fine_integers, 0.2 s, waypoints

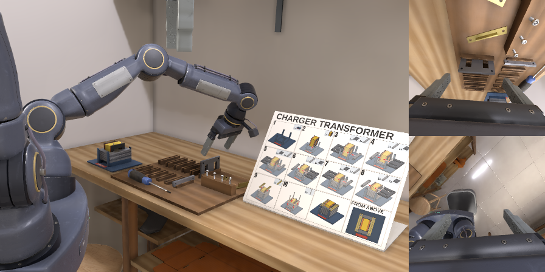R 347 -280 481, 0 0 -100, 0 -100 0, 110. L 580 393 116, -29 41 -87, -81 -58 0, 110. Base. Camera 260 -889 493, 20 95 -25, 98 -20 3
34653,-27956,48139,-31410,-1,29,11000,57974,39289,11633,-25114,12941,6742,10975,0,0,0

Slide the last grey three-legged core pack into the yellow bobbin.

34646,-27959,48141,-31409,0,11,11000,58044,39381,11554,-25112,12940,6743,10975,2,2,3
